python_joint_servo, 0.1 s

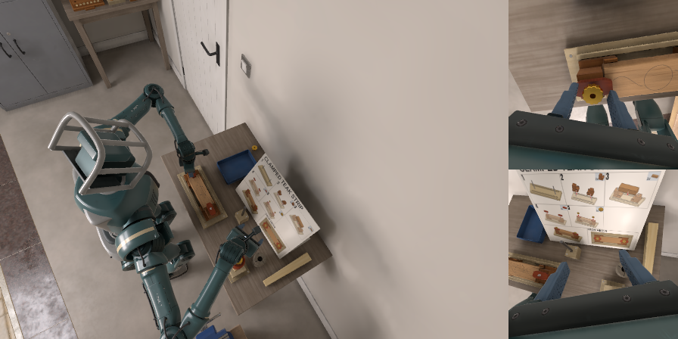R joints 113 99 -94 129 -87 68 10, 398 -353 1101, 57 24 -79, 38 -92 -1, 82. L joints 85 37 -100 125 -101 82 68, 332 106 909, 1 1 -100, -37 -93 -1, 49. Torso joints 415. Base. Camera 172 -546 2189, 31 35 -88, 86 -50 10
right.servo_j([1.966, 1.723, -1.646, 2.256, -1.517, 1.194, 0.175])
right.gripper.move(0.082)
left.servo_j([1.481, 0.647, -1.745, 2.188, -1.771, 1.436, 1.188])
left.gripper.move(0.049)
torso.move(0.415)
base.move(0.000, 0.000, 0.000)

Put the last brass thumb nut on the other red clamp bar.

left.servo_j([1.493, 0.650, -1.732, 2.192, -1.752, 1.447, 1.186])
